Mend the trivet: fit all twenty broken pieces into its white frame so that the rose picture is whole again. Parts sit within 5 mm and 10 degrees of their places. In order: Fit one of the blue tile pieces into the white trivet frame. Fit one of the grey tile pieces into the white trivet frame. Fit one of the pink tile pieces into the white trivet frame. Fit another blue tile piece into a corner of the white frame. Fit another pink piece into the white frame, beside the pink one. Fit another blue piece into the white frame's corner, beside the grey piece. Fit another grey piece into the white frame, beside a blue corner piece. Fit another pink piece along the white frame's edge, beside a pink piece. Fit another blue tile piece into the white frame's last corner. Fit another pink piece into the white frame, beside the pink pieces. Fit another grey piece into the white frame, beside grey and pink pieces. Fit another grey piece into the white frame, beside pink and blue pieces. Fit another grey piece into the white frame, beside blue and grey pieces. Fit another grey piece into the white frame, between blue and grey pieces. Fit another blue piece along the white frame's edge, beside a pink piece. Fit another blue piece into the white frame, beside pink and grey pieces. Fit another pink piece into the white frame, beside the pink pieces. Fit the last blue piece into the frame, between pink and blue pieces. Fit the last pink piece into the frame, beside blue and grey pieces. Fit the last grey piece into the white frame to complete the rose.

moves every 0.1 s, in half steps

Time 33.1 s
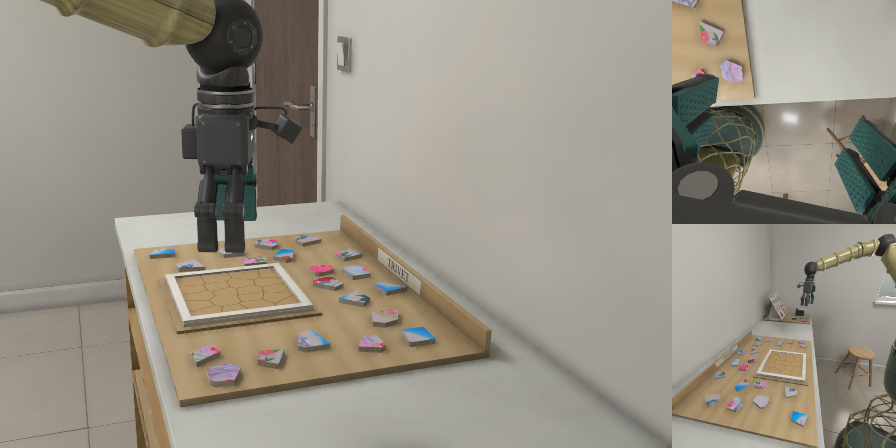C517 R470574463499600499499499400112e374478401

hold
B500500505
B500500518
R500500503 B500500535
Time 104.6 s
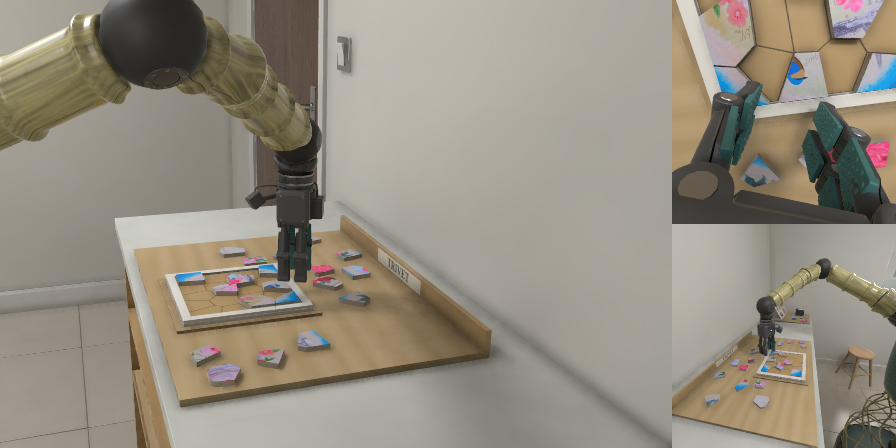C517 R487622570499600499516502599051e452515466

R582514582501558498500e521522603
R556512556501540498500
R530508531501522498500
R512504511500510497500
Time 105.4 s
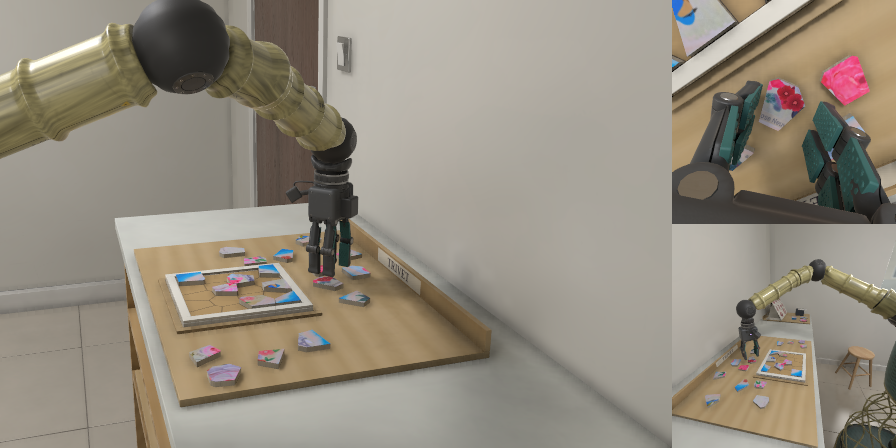C517 R500625583499600499547501588051e454519483

R500508500
R499516502
R499522502
R498526499
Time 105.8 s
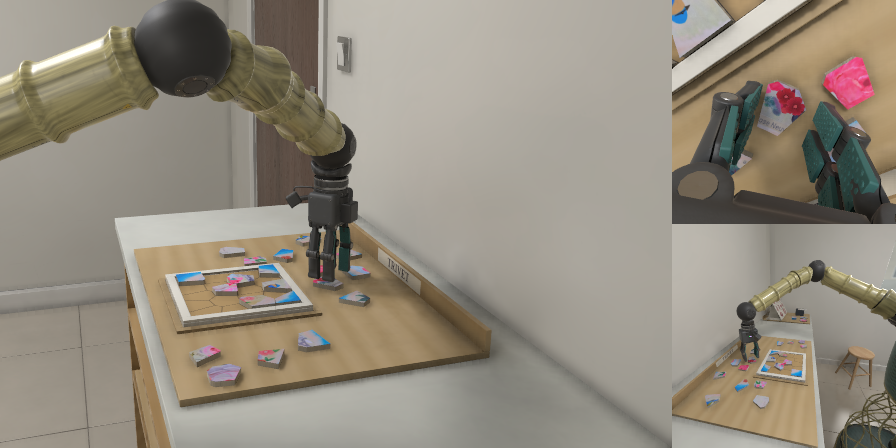C517 R500628583499600499547501588051e455520483

R498522499
R500516500
hold
R499502502
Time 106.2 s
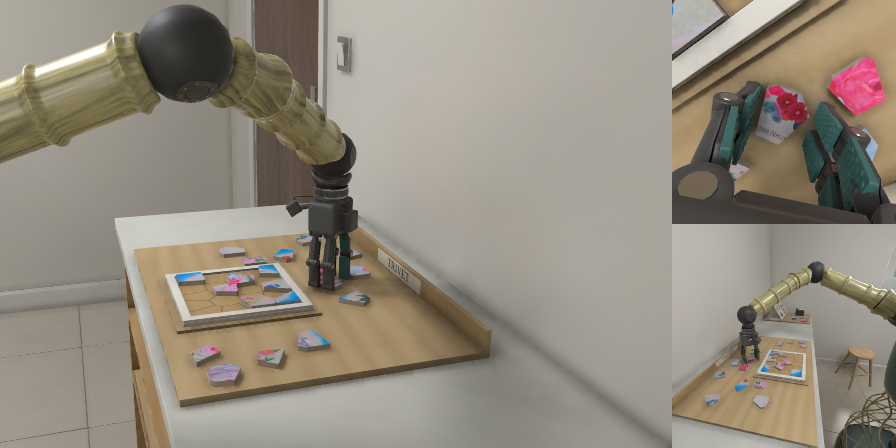C517 R500632583499600499547501588051e456522484

R499500502500500500488
hold
hold
hold
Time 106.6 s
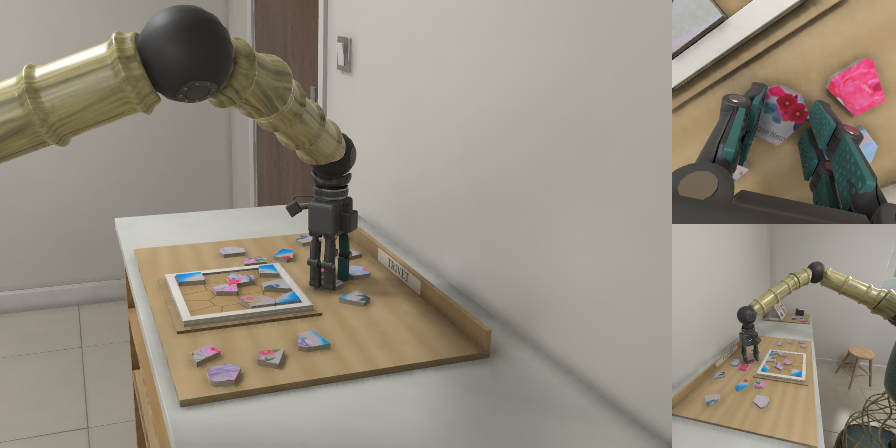C517 R500632583499600499547501588043e456522484

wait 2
R498488499
R498476499e497492490
R494462498500504500500e494484488
R486456495500514500500e488472486
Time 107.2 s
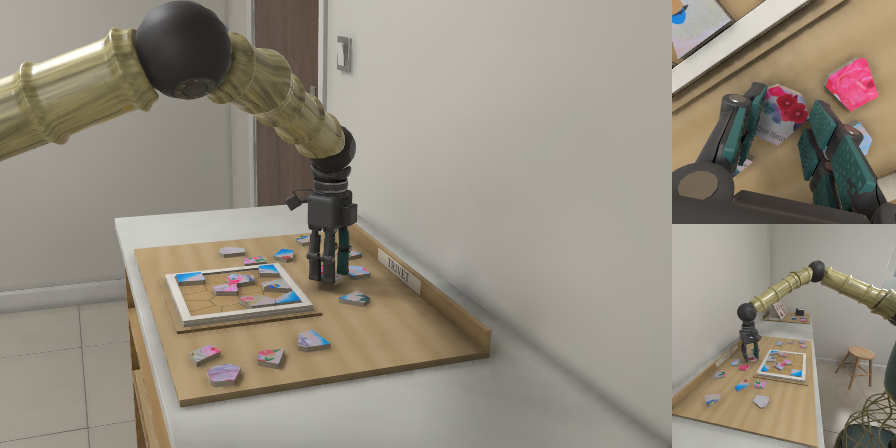C517 R500628583499600499548501588043e455520483

R465458487500536500500e479456481
R442468479500560500500e473444479
R426482470500578500500e468436480
R416494466500588500500e462430485
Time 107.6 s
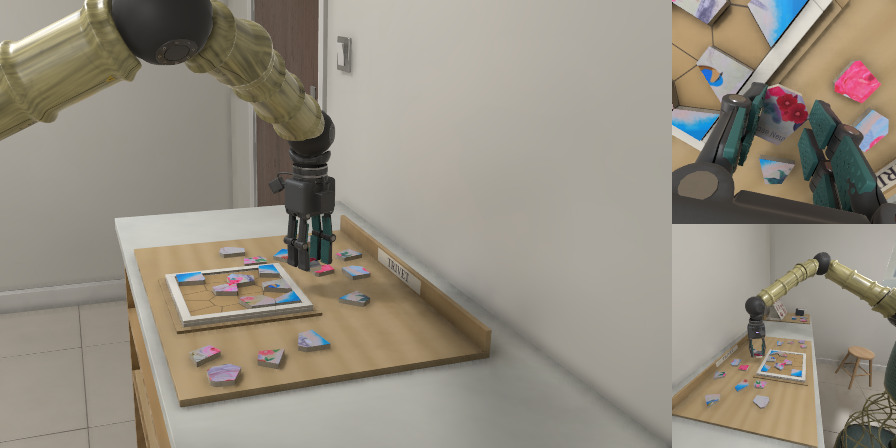C517 R489621578500600500578500562043e449508478

R412500465499592502500e459428493
R411500467499592502500e454428502
R409502466499594502500e450426509
R408506464499596502500e443424519
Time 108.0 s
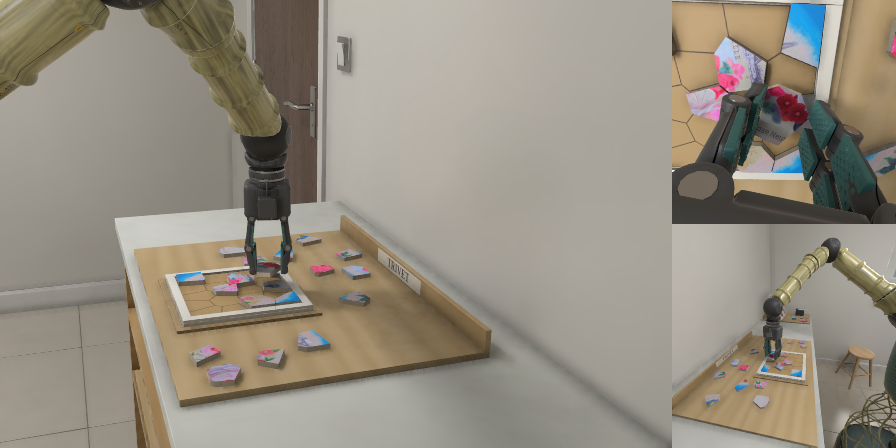C517 R470621570500600500600500498043e439492478

R408508464499598502500e438422530
R408510464499598502500e434422542
R414512466499592502500e434430549
R425512472499580502500e437440551
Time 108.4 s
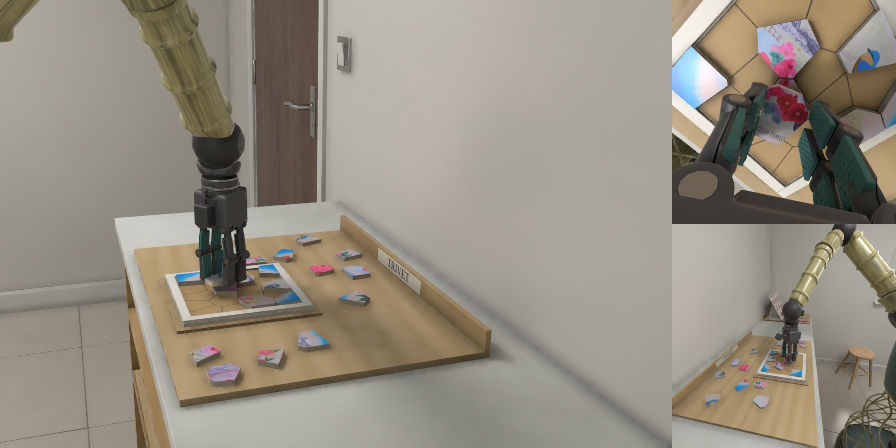C517 R451623562500600499575499433043e425476486

R446510479499558502500e455460539
R469506488500532500500
R489504495500514500500
hold
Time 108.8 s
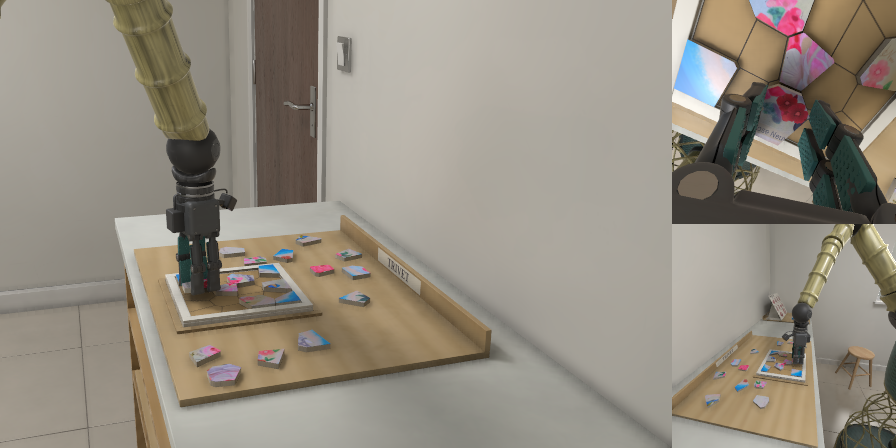C517 R443625559500600499552499415043e418470492

hold
R499500502
hold
hold
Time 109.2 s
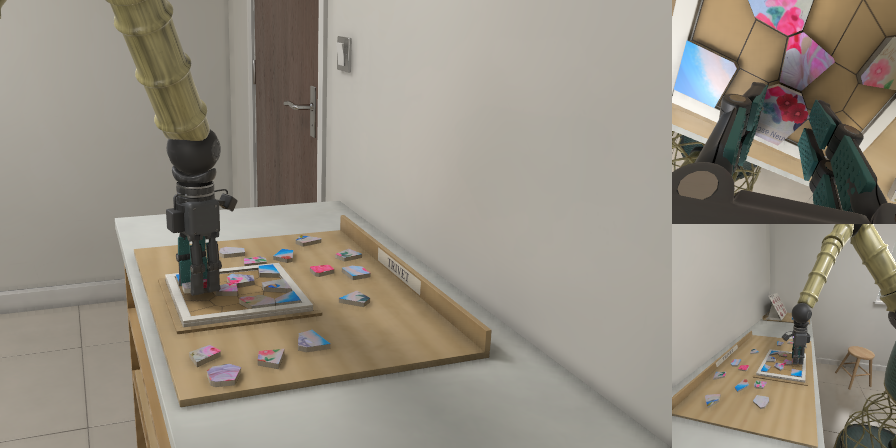C517 R443625559500600499552499415043e418470492

R500504500
R498508499
R499510502
R499510502
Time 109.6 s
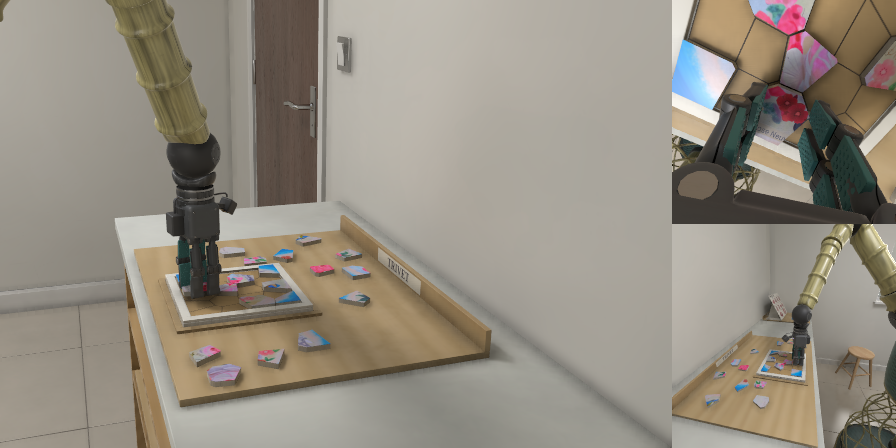C517 R443627559500600499552499415043e418470494

R500510500
R500506500
R500502500
hold
hold
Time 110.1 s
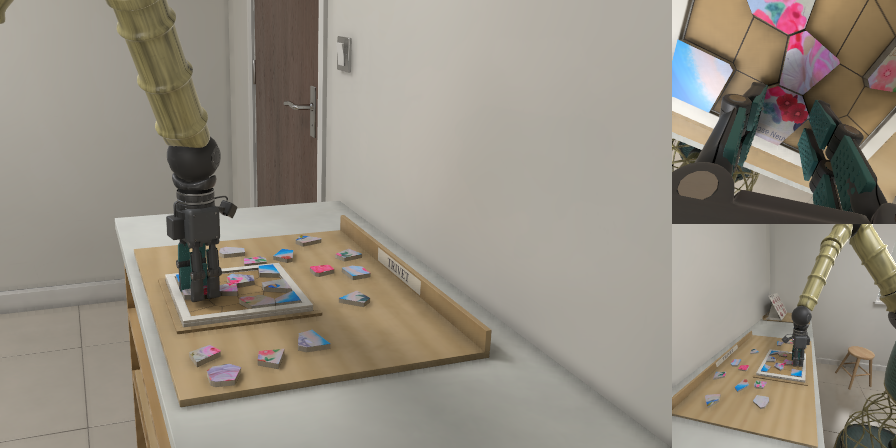C517 R443628559500600499552499415043e419471495

R500500500500500500510
R500500500500500500504
hold
hold
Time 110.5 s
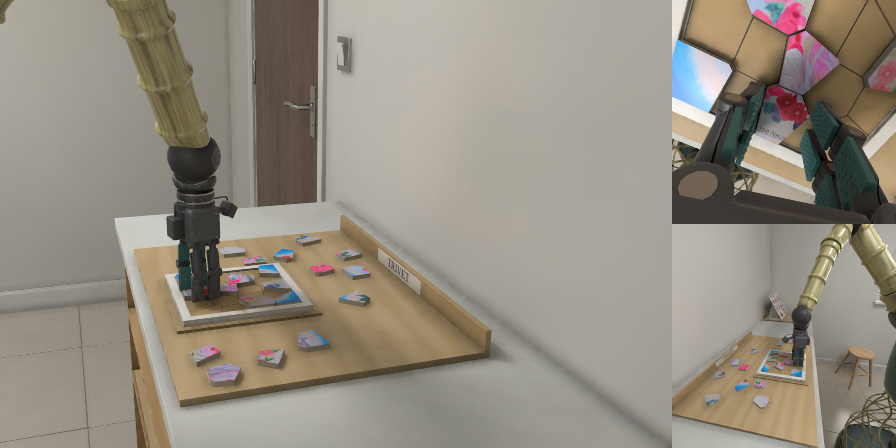C517 R443628559500600499552499415047e419471495

hold
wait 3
R499492502
R499482502
R503472507500502500500
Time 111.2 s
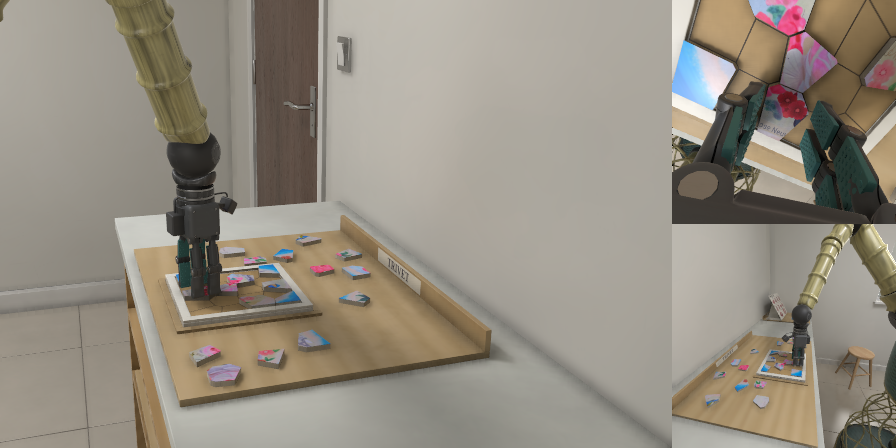C517 R443625559500600499552499415047e418470494

R510468517500508500514
R528472544500522500500e500502514
R546480574500538500500
R559490597500550500500
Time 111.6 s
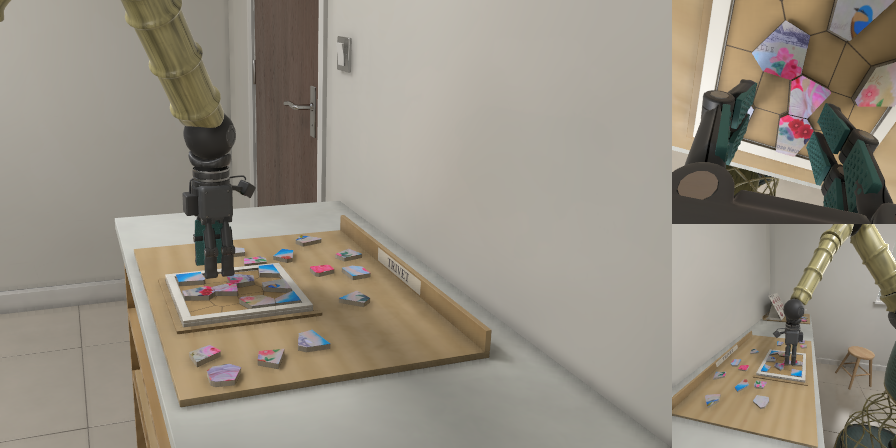C517 R450620571500600499533499406061e418470497

R568498612500558500500
R571502618500560500500e514538602
R572506617500562500500
R572510617501562498500
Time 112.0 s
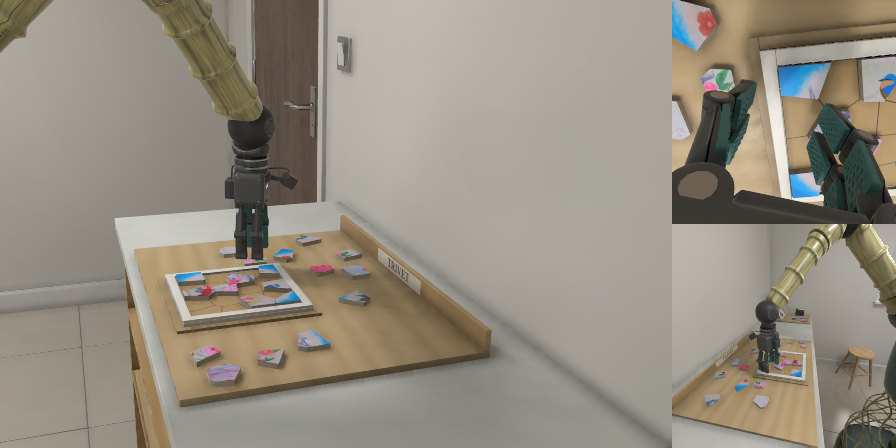C517 R465621596499600498489498401061e420478519

R572514617501560498500
R566516608501554498500e511562593
R558518592502548497500
R539514559502534497500
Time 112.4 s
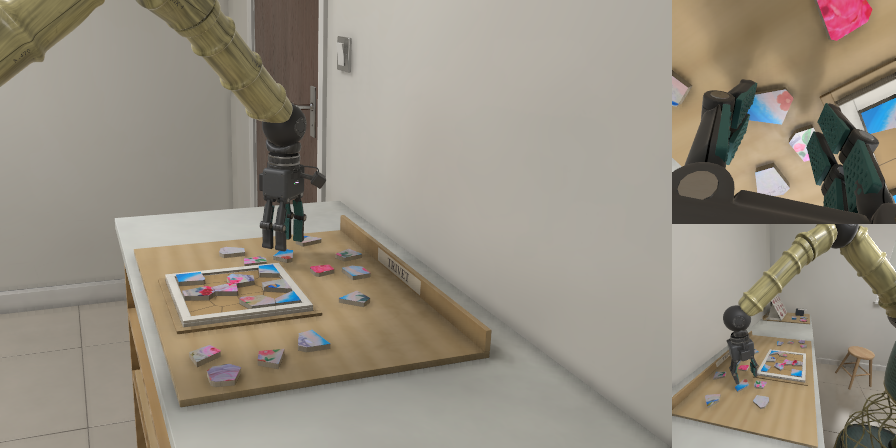C517 R478624617499600499453498412061e421491540

R521508532501518498500
R509502511
hold
R500500500501500498500
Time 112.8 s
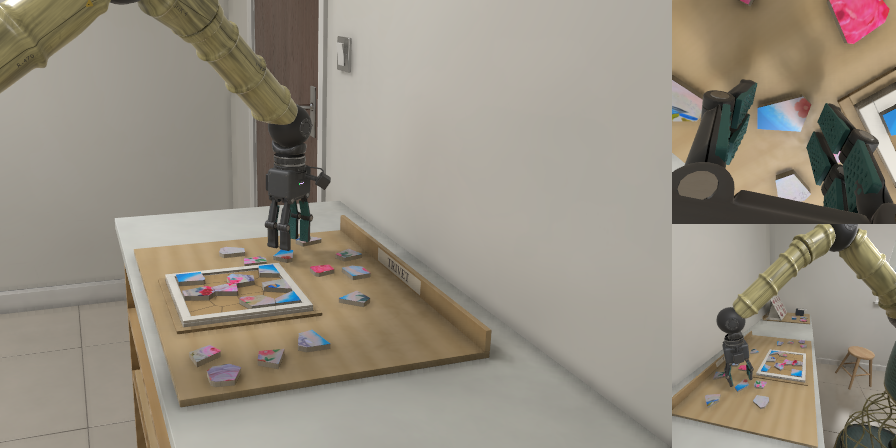C517 R479625620499600499448499414061e421494544

hold
R500500500
R501508498
R501516498
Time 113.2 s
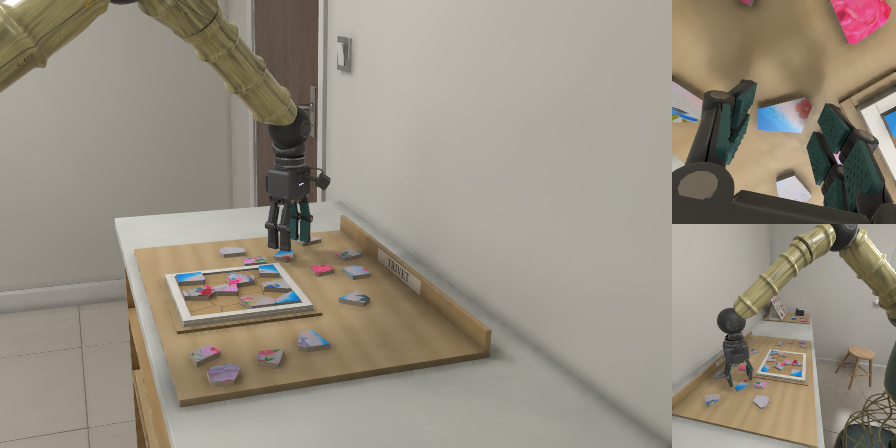C517 R480626620500600499448499414061e421494544

R500524500
R500526500
R500522500
R500514500
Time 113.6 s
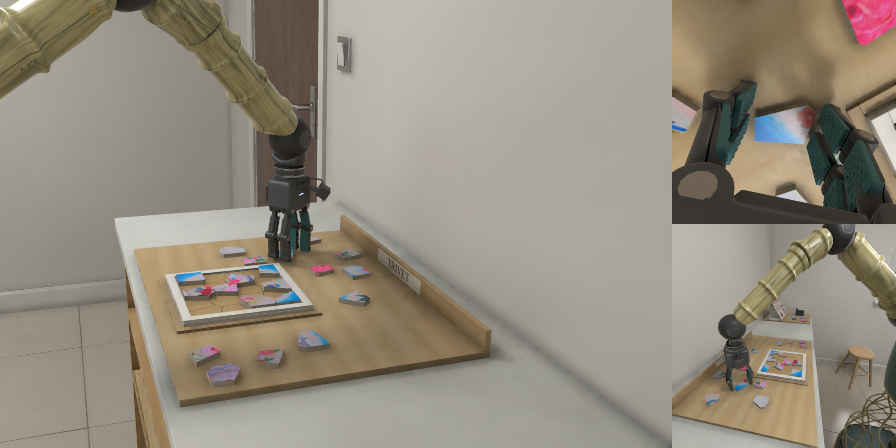C517 R480631620500600499448499414061e422497546

R498508499
hold
R500500500
R500498500500500500489
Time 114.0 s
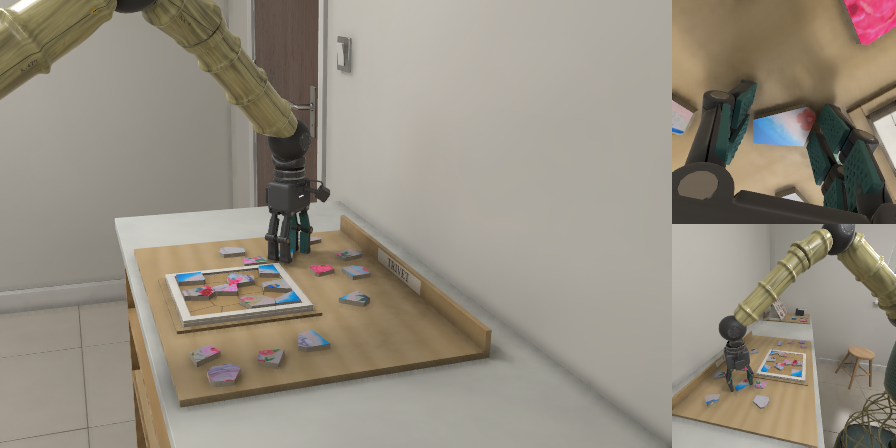C517 R480632620500600499448499414061e422497546

hold
hold
hold
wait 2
R500490500
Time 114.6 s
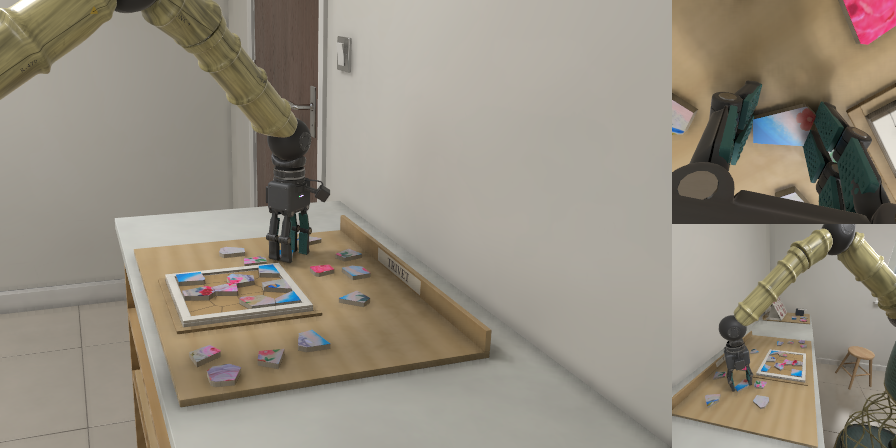C517 R479632620500600499448499414053e422497546

R500476500
R496462495500494500500
R490456483500484500500e496470468
R479460453500462500500e504460439
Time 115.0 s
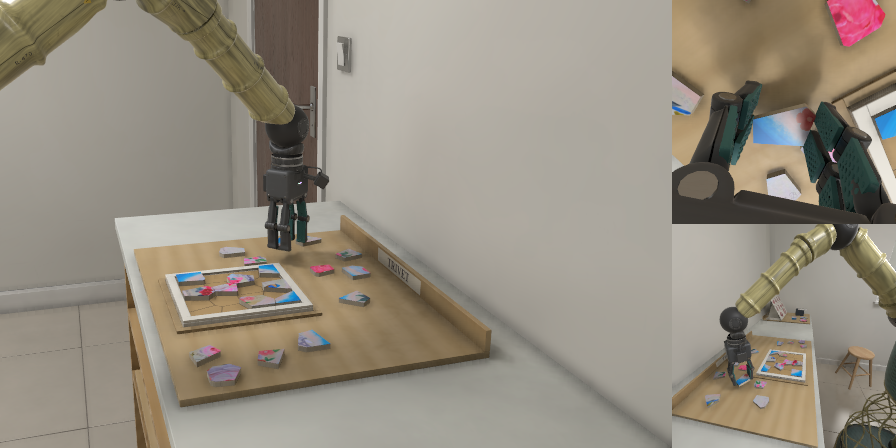C517 R478624617500600499456499410053e421493543

R467470425500438500500e510454412
R458484400500416500500e518454391
R450494387499404502500e524462375
R446500382499398502500e525472366
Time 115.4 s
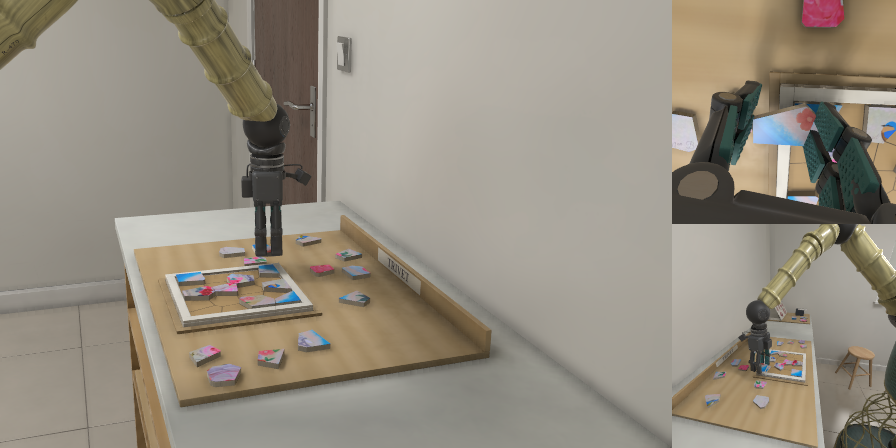C517 R469621595501600500518500402053e424483520

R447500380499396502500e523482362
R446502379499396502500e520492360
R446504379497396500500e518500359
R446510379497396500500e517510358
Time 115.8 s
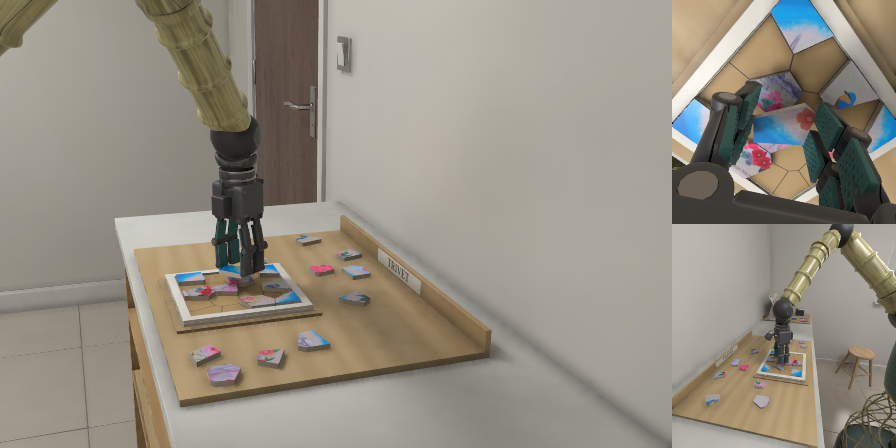C517 R458622569501600500582499442053e429480491

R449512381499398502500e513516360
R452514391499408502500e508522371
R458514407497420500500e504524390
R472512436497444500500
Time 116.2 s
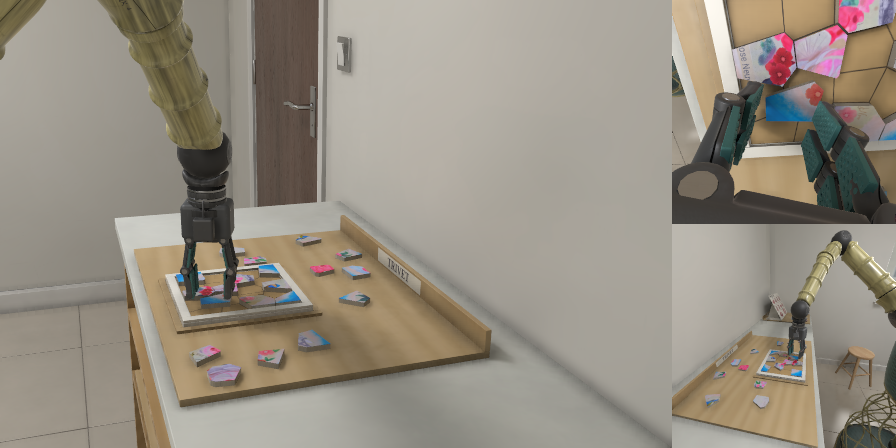C517 R449624548500600500600500503050e431484463

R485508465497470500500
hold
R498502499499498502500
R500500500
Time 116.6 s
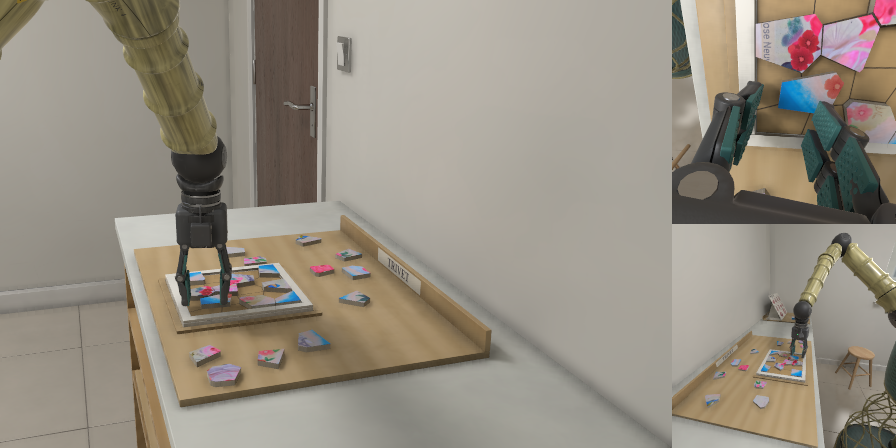C517 R448625545500600500599500512050e431485458

hold
R500500500500500500508
R503500502500502500500
R509500501500506500500
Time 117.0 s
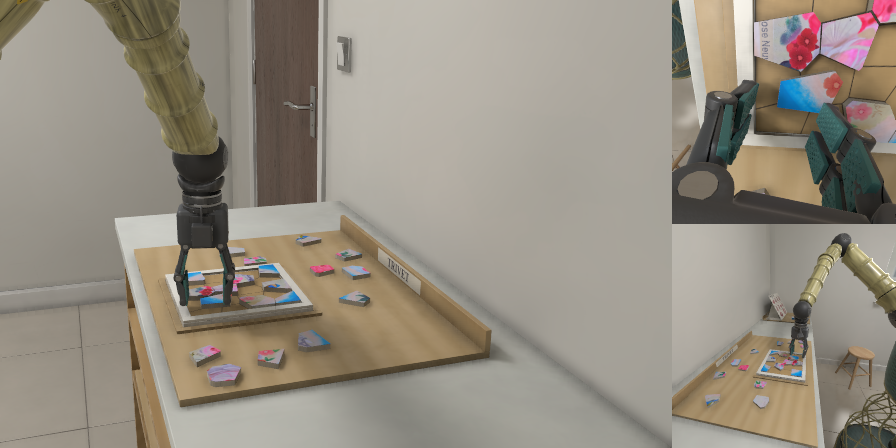C517 R449625545500600500599500510058e431486458

R513500499500510500500
R514498498500510500500
R511498498500508500500
R507500500
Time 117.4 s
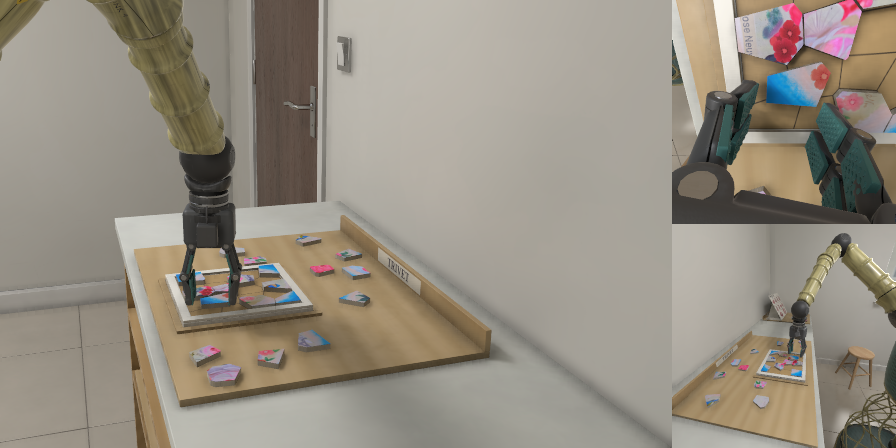C517 R451625545499600500600501504058e431486458

R503500500498502499500
R500500500
hold
hold
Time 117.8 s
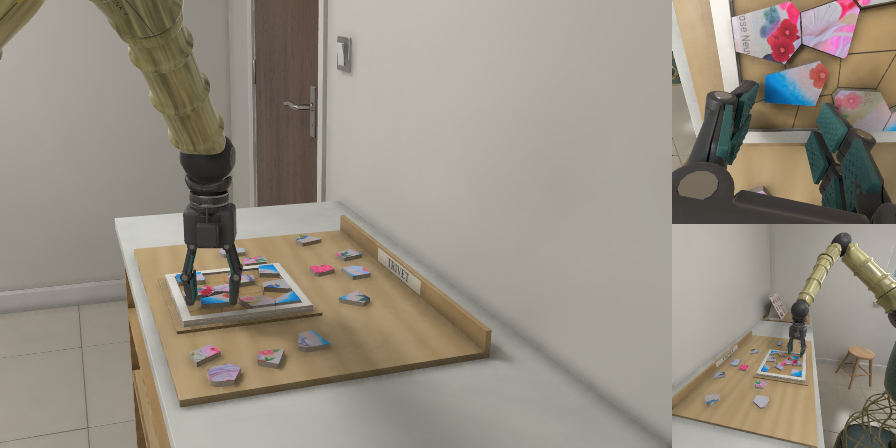C517 R451625545500600499600500504058e431485459

R499504502
R498508503
R499510502
R500512500
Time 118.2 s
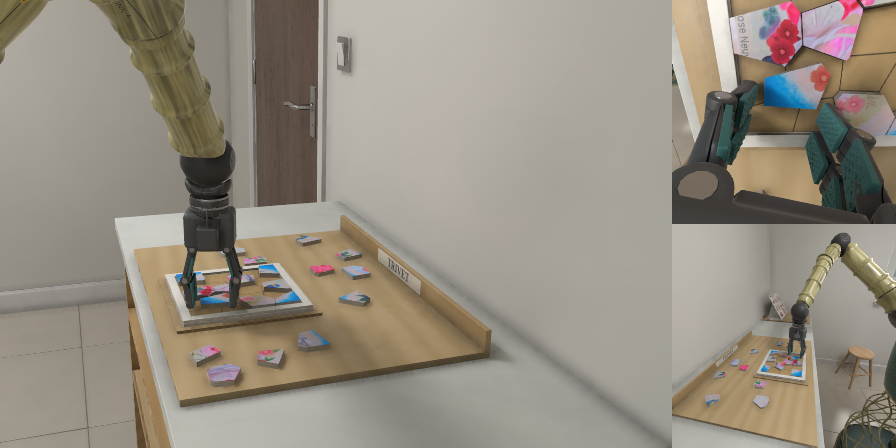C517 R451627545500600499600500504058e431486460

R500510500
R499508502
hold
hold
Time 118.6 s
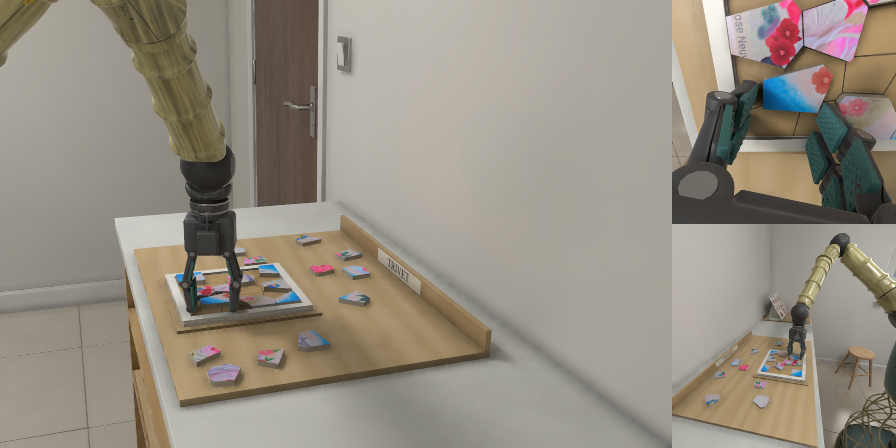C517 R451628545500600499600500504058e432486461

R500500500502500501490
hold
hold
hold
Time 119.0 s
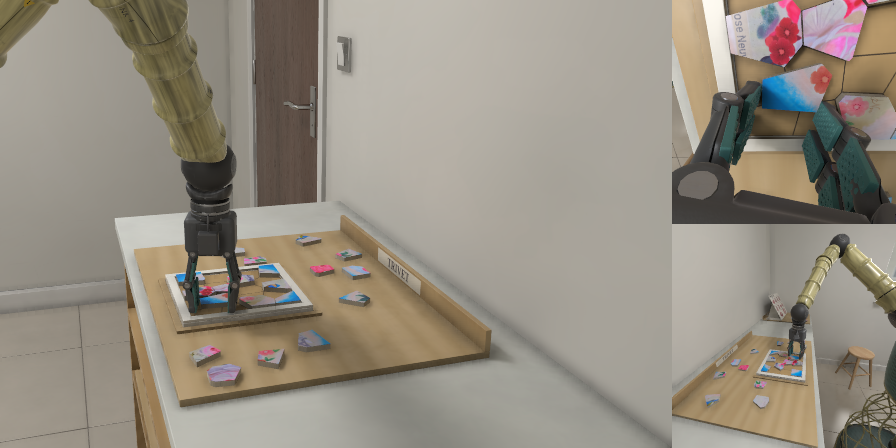C517 R451628545499600500600501504051e432487460

hold
hold
R498496499
R498492496
R497490490500498500500
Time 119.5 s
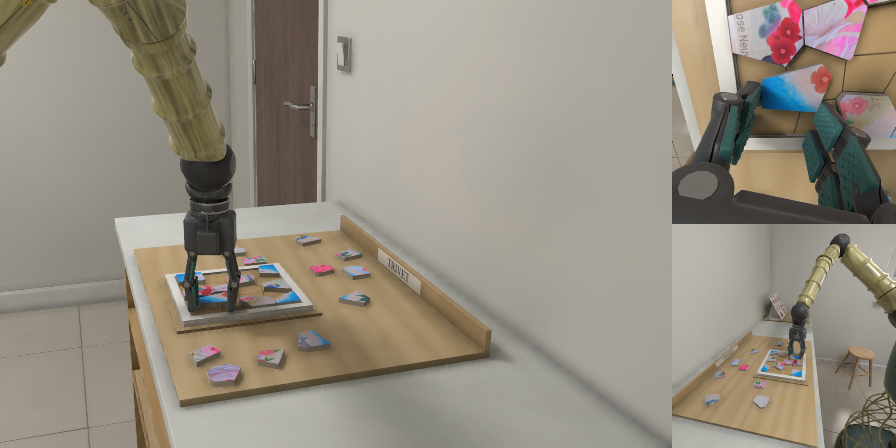C517 R451628544499600500600501504051e432486459

R494494481498494499500
R493496471498492499500e493504468
R493496468500492500500e493506461
R493498471500494500500
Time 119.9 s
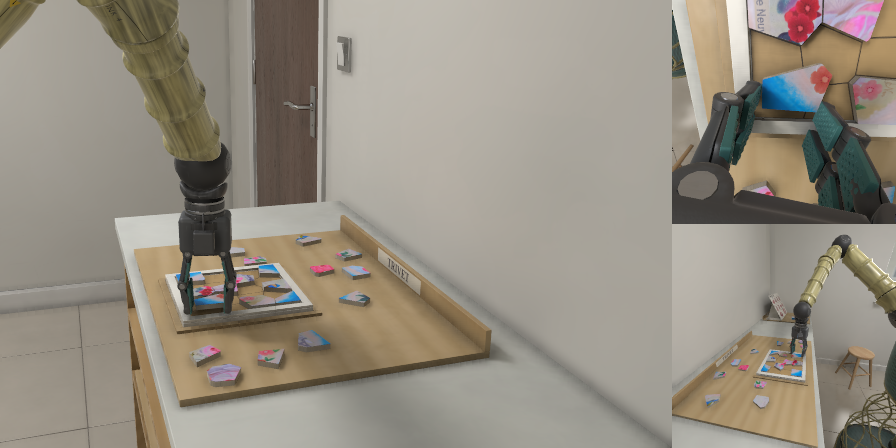C517 R450627540500600499600500508051e430486453

R495500479499494502500
R495500489
R499500494500498500500
R500500497
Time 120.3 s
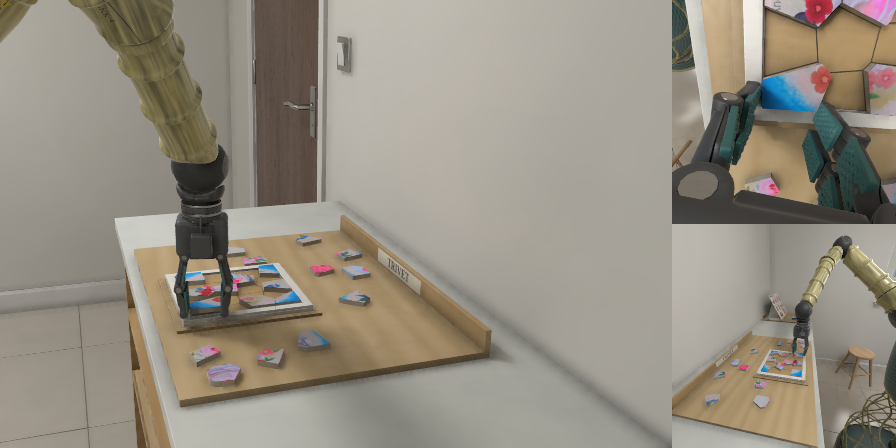C517 R449627536499600499599501512051e430486450

hold
hold
R500502500
R500504500
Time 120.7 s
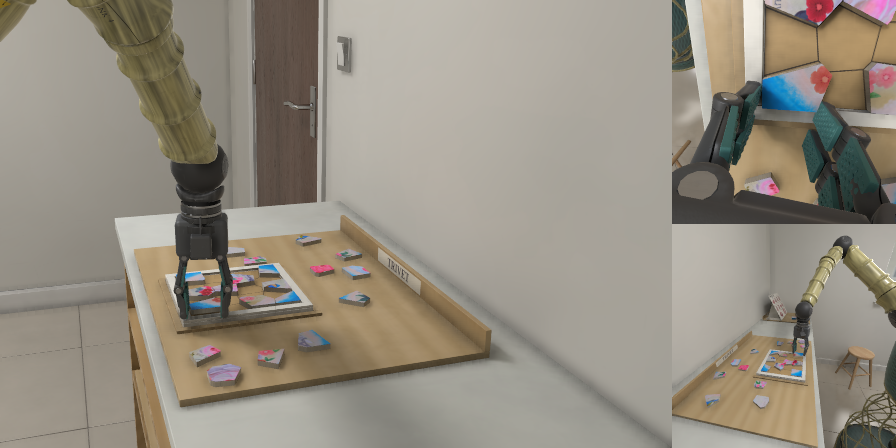C517 R449627536499600499599501512051e430486450

R499504502
R499504502
R499504502
R500504500
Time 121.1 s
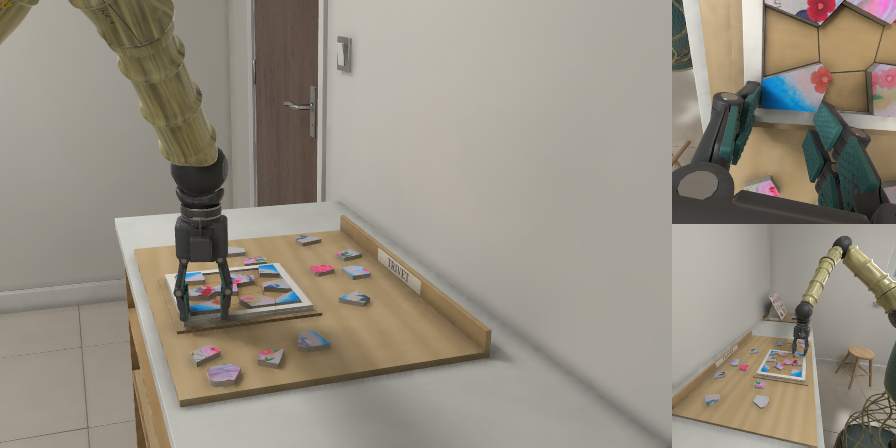C517 R449628536499600499599501512051e430487451

hold
hold
hold
R500500500500500500510
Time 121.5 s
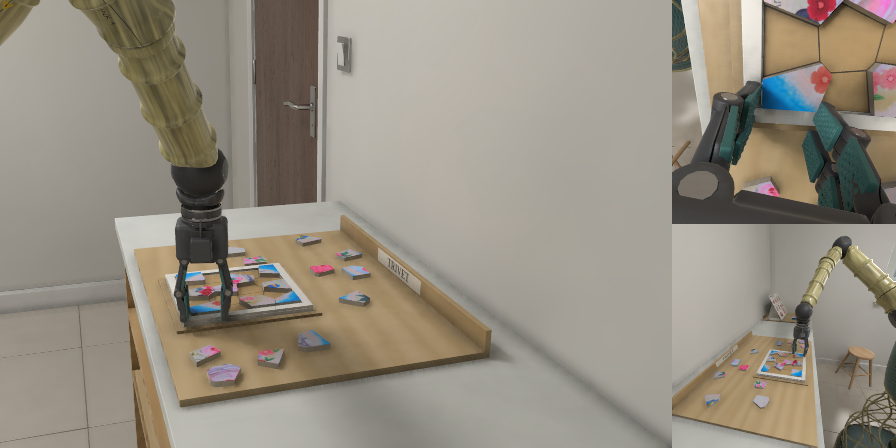C517 R449628536499600499599501512052e430487451

R500500500500500500505
hold
hold
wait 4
R499490502
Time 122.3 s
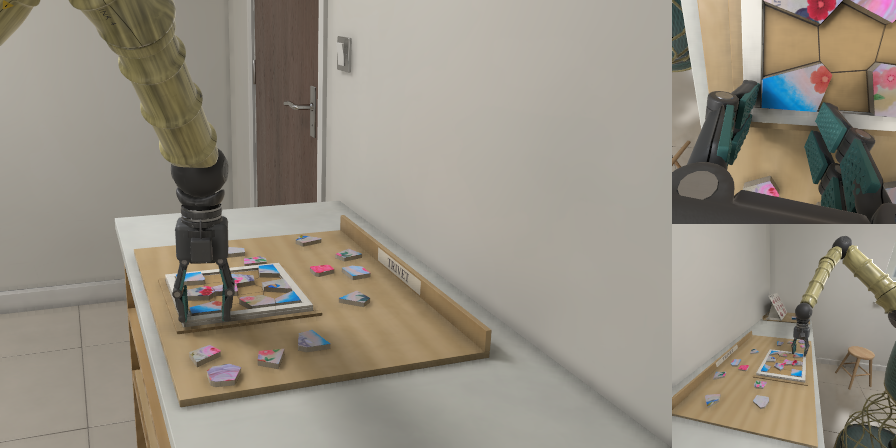C517 R449628536499600499599501512057e430487451

R500482500
R499472494500502500500
R503466485500504500497e480492469
R510468458500506500500e473498444
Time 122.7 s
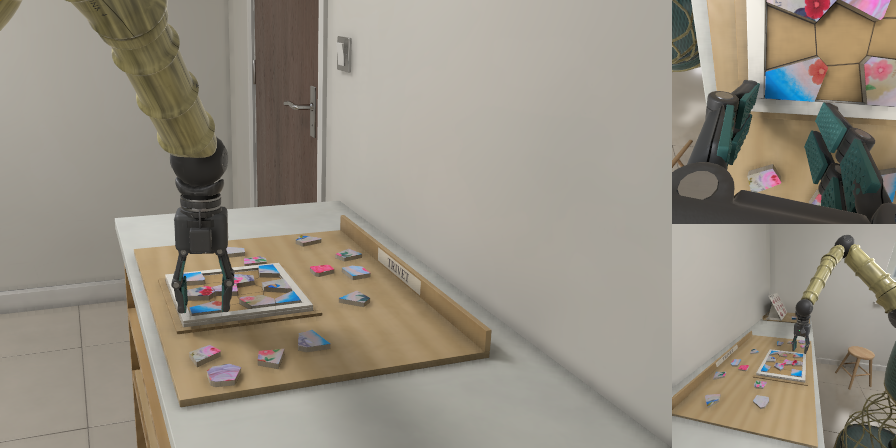C517 R449624535499600499599501511057e427485447

R518478429500510500500e468504427
R524492407500514500500e463510413
R528502395498516499500e464518409
R529510389498518499500e461524409
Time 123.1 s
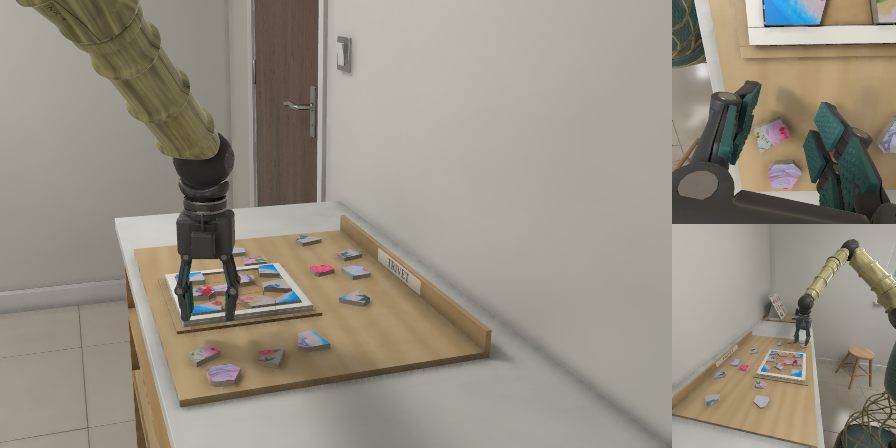C517 R455620516500600500600500501054e420487428

R529514389497518500500e462524415
R525516398497516500500e464526426
R522516413498512499500
R515512440498508499500
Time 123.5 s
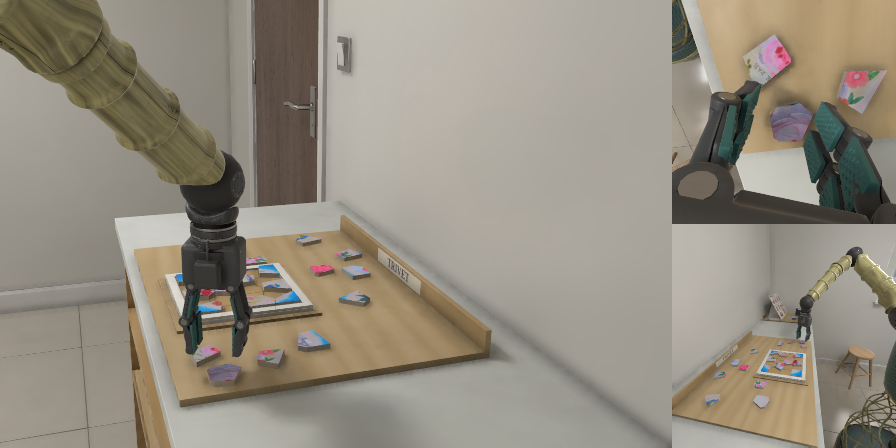C517 R461624494499600500599501490054e412493411

R509506470
R505504489497502500500
hold
hold
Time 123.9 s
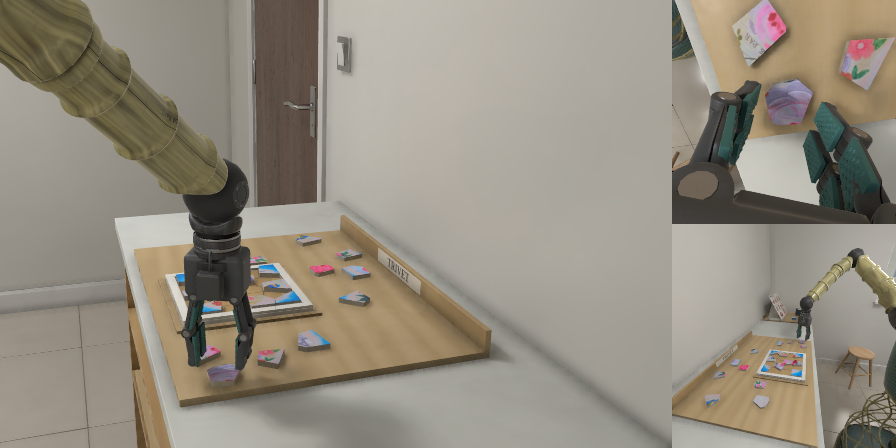C517 R462625490499600499599501488054e411494409

hold
R499506502
R499514502500502500500
R500522500
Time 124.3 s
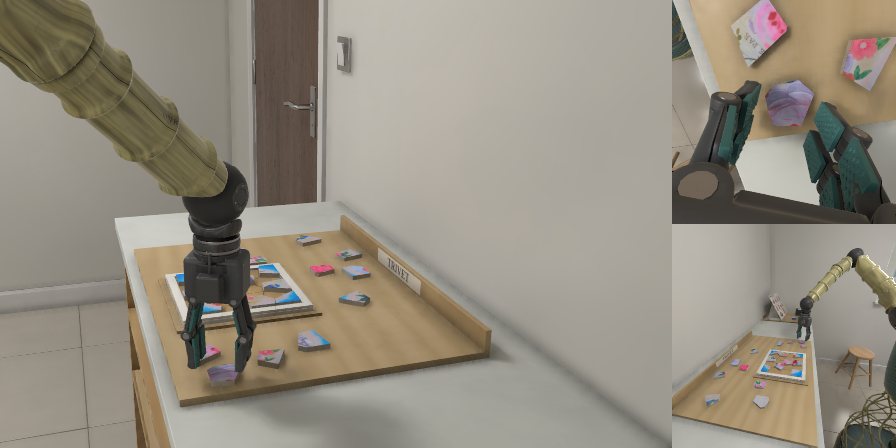C517 R462626490499600499599501487054e412494410

R500526500
R499522502
R499514502e508508499
hold
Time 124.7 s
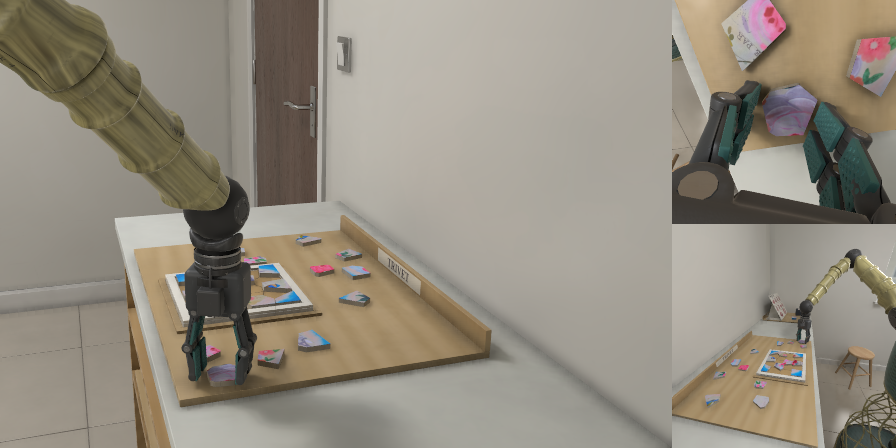C517 R462631490499600499599501487054e415496411

R500502500
hold
R499500502501500498488
hold
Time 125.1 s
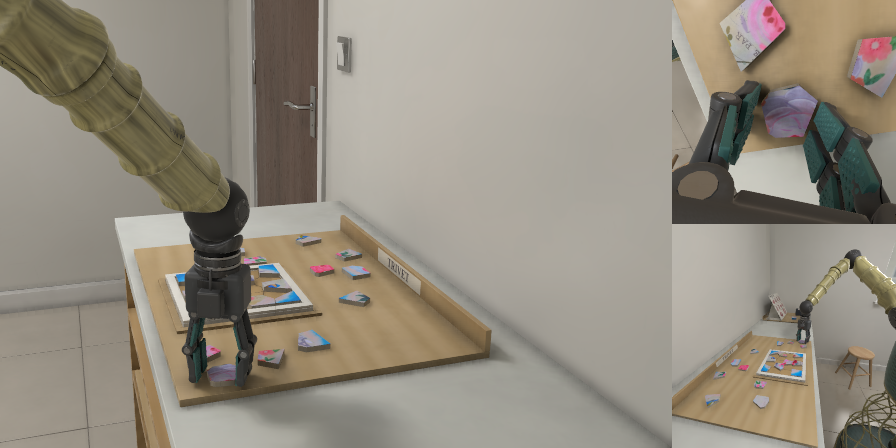C517 R462631490499600499599500487052e415496411

R500500500500500500500
R500500500
hold
hold
